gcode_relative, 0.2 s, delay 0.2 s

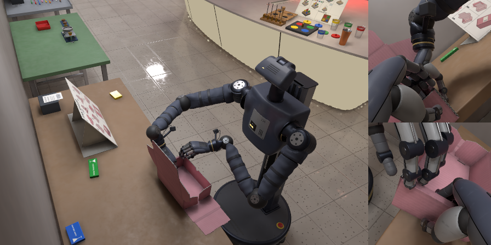R 535 -127 817, -16 -1 -99, -10 100 1, 5, tips 16 39 122, 21 59 124, 4 60 123, -12 65 121, -27 60 109. L 462 -123 877, 57 -23 -79, -73 30 -62, 35, tips 15 -23 124, 21 -70 125, 4 -74 127, -13 -72 122, -27 -74 109. Base. Camera 1040 853 2045, -38 -67 -64, -88 48 3

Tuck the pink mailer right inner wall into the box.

T1 G91 G1 X0.2 Y0.1 Z6.4 A0.0 B0.0 C0.0 S0.0
T1 M100 (thumb) -3.3 -24.5 13.3
T1 M100 (index) 0.4 11.4 4.7
T1 M100 (middle) 0.0 4.3 0.4
T1 M100 (ring) 0.0 2.7 -0.1
T2 G91 G1 X-2.8 Y7.5 Z17.1 A1.4 B2.6 C-4.7 S51.9
T2 M100 (thumb) -0.1 13.4 1.0
T2 M100 (index) -0.1 -14.9 0.1
T2 M100 (middle) -0.8 -17.4 3.3
T2 M100 (ring) 0.0 -13.4 0.0
T2 M100 (little) 0.0 -13.0 -0.5
